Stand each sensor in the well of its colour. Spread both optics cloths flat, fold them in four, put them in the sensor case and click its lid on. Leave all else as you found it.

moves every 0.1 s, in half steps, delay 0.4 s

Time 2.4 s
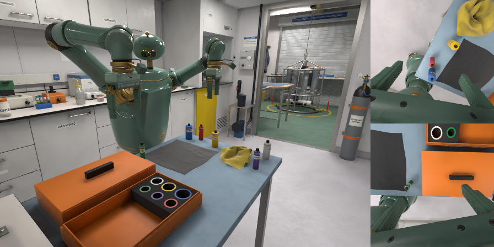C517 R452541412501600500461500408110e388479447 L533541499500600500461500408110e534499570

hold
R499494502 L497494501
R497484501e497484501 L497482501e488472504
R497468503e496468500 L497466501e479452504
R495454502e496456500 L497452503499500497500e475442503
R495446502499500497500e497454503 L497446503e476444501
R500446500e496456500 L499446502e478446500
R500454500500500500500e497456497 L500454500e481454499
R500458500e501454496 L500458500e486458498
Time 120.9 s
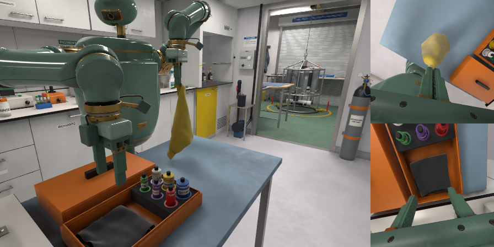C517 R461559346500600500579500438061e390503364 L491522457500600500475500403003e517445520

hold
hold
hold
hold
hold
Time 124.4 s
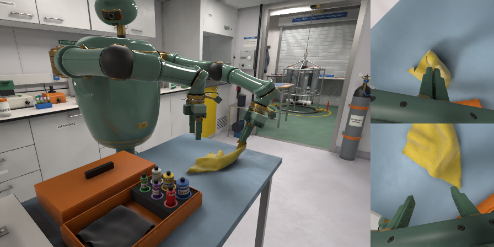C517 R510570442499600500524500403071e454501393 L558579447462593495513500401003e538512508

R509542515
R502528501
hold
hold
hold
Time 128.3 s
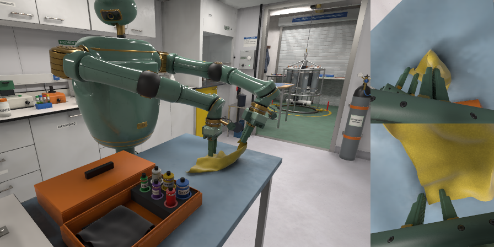C517 R529598457499600496454496411027e468519428 L558579447463593495513500401003e537513507

hold
R499510504
R499508504499500502500
R497508503499500502495
R496506500499500502500
R495506496499500502493
R493506495497500501500
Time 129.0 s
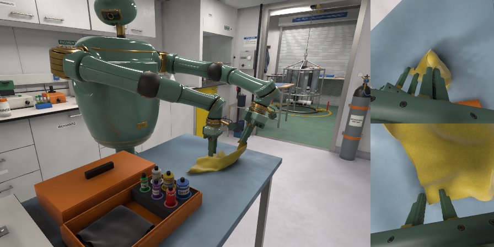C517 R529598457498600496454495412027e468520429 L558579447463593495513500401003e537513507

R494506493497500501495
R494506493
R494506493499500502496
R494506493
R495506491
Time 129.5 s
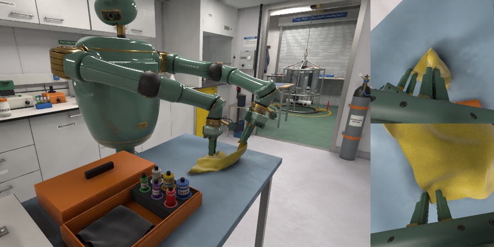C517 R528598457497600494454494412016e468520429 L558579447463593495513500401003e538513507

R495506491499502502500
hold
R496506494
hold
hold
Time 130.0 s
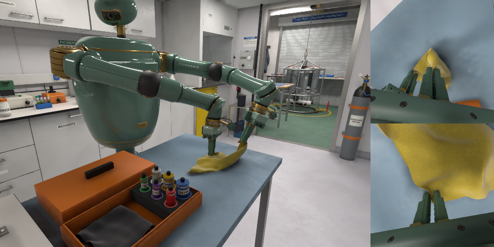C517 R527598455496600493454492412008e468519428 L558579447463593495513500401003e538513507

hold
R498498499
R499496497
hold
hold
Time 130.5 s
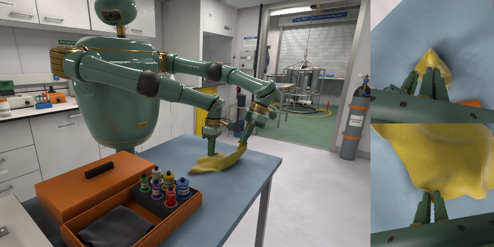C517 R527598455496600493453492412008e468519427 L558579447463593495513500401003e538513507

R497500501498500499495
hold
hold
R500500500
hold
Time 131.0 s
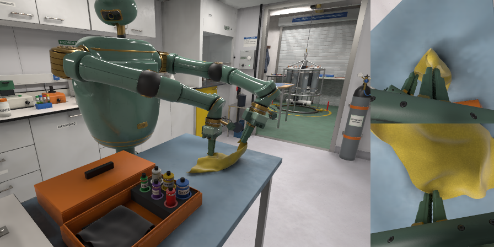C517 R527597454495600493453492412005e468519427 L558579447463593495513500401003e538513507

hold
R493474475502474501500 L506478507500514494500
R488446450504448500500 L514456514502528486500
R487418430506436500500 L516432515501536481500
R493400422506434502500 L512422513500538483500
R499388416504434501500 L509418510499536482500
R505386412504434501500 L504422506496536483500
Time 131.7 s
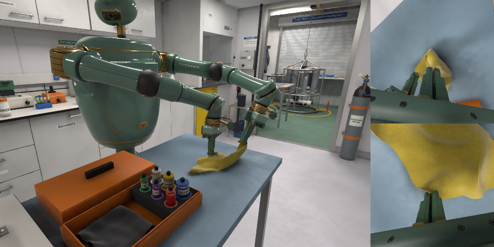C517 R526596453496600492459491409003e468517424 L559578448464593496510500400003e538512507

R511388409504434501500 L499426497496536483500
R515392409503436503500 L497430492496536483500
R519394409503436503500 L493434484496536483500
R521398409503434503500 L492436477493536484500
R521406411504434501500 L491442468491536485500
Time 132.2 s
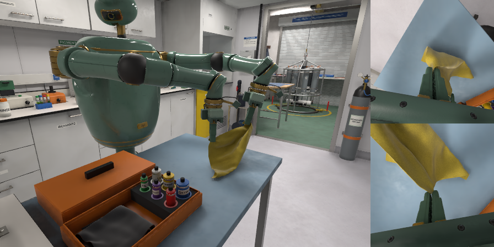C517 R526571433501600495516495401003e461505403 L562559450480598504477499403003e540500512

R518424419502440501500 L489456468490534487500
R499486454499462502500 L482506486495522491500
R480548496 L475556509
R458574529e465536447 L461576534
R442568541500500500500e457530442 L447568546e516524556
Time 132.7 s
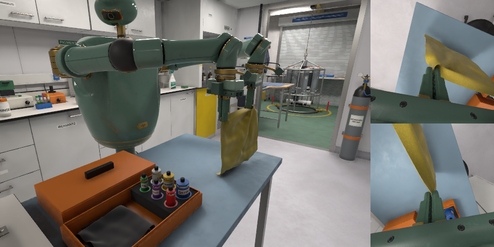C517 R530544409500600500568500427003e459496399 L560542446496600502447500415003e540491512

R433564549 L439562551
R433562549 L436562552
R436566547 L439568551
R439568544 L441568550
R436568546 L441568550
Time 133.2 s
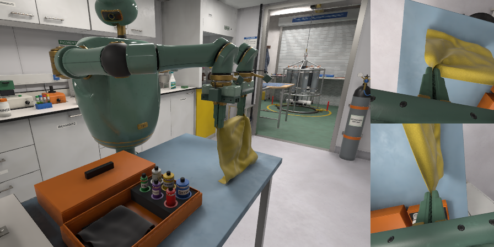C517 R525552408500600499580499440003e454500392 L552552448500600500439500421003e542496520

R436566546 L439566549
R436564546 L439566551
R436564547 L439566551
R433564549 L438564553
R433562549 L438562553
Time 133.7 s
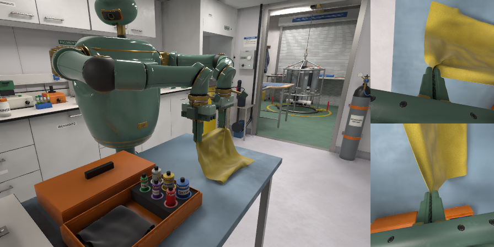C517 R509569420500600499580500440003e446509384 L536569460500600500439500421003e544503531

R433560549 L435562554
R436558547 L439558551
R445548540 L448550544
R458536530 L462536534
R476520516 L478520521
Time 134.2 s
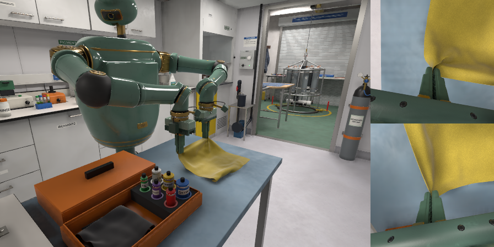C517 R493585432500600499580499439003e441519383 L520585472500600500439500421003e544511537

hold
hold
hold
R496500499500500500522 L500502504500500500521
hold
